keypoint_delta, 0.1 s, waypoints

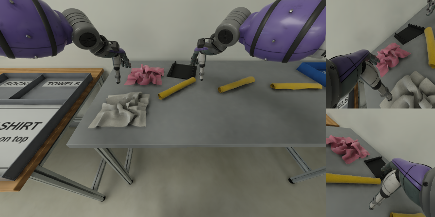R 153 260 497, -2 100 9, -18 -9 98, 96, tips 15 -12 123, 21 106 124, 4 107 125, -13 107 122. L -176 261 475, 2 100 9, -18 9 -98, 96, tips 16 12 123, 21 -106 124, 4 -106 126, -12 -107 121. Base. Head 0 46. Camera 1238, 0 72 70, 100 0 0

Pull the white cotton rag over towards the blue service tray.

R501500500499500500499500500t501500500i500500500m500500500r500500500 L501499500500500500499499500t500500500i500500500m500500500r500500500 B503517500 E500499
